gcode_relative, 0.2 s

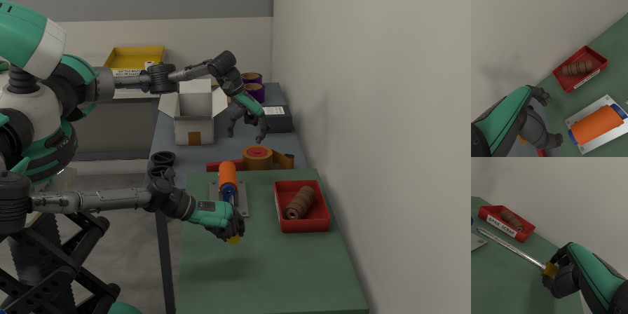R 593 -119 78, 30 18 -94, 92 20 34, 9, tips 15 35 122, 14 72 124, 6 45 62, -10 43 56, -22 41 51. L 574 218 180, -20 -4 -98, -95 -23 21, 67, tips 15 -6 124, 24 -88 125, 6 -88 125, -10 -40 66, -21 -39 60. Camera 790 -1064 819, -17 86 -48, 98 18 -1

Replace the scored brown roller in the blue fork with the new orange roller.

T1 G91 G1 X-2.9 Y5.4 Z-1.9 A0.3 B0.3 C0.5 S0.0
T2 G91 G1 X0.0 Y-0.1 Z0.0 A0.0 B0.0 C0.0 S67.4
